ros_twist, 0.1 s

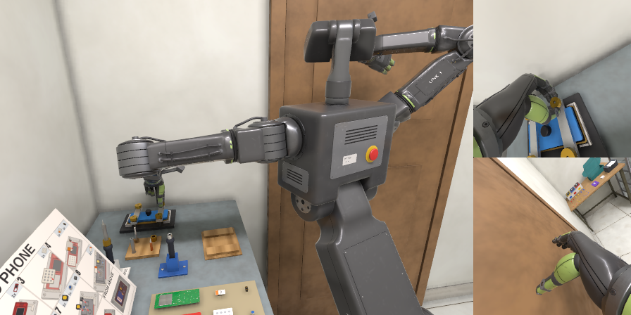R 216 -383 586, 82 -55 -14, -57 -80 -20, 96, tips 15 -12 123, 21 106 124, 4 106 125, -13 107 122, -28 104 102. L 510 408 58, 0 1 -100, -97 23 0, 17, tips 15 -30 124, 24 -65 125, 6 -61 124, -10 -40 60, -21 -40 55. Base. Camera -529 609 578, 84 -45 -32, -48 -88 -2

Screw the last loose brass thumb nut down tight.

right_twist: {linear: {x: 0.000, y: 0.000, z: 0.000}, angular: {x: 0.00, y: 0.00, z: 0.00}}
right_gripper: {position: 0.096}
right_thumb: {thumb_x: 0.000, thumb_y: 0.000, thumb_z: 0.000}
right_index: {index_x: 0.000, index_y: 0.000, index_z: 0.000}
right_middle: {middle_x: 0.000, middle_y: 0.000, middle_z: 0.000}
right_ring: {ring_x: 0.000, ring_y: 0.000, ring_z: 0.000}
right_little: {little_x: 0.000, little_y: 0.000, little_z: 0.000}
left_twist: {linear: {x: 0.005, y: 0.007, z: 0.000}, angular: {x: -0.01, y: -0.01, z: -1.07}}
left_gripper: {position: 0.003}
left_thumb: {thumb_x: 0.000, thumb_y: 0.000, thumb_z: 0.000}
left_index: {index_x: 0.003, index_y: -0.016, index_z: -0.002}
left_middle: {middle_x: 0.000, middle_y: 0.000, middle_z: 0.000}
left_ring: {ring_x: 0.000, ring_y: 0.000, ring_z: 0.000}
left_little: {little_x: 0.000, little_y: 0.000, little_z: 0.000}
cmd_vel: {linear: {x: 0.000, y: 0.000}, angular: {z: 0.00}}
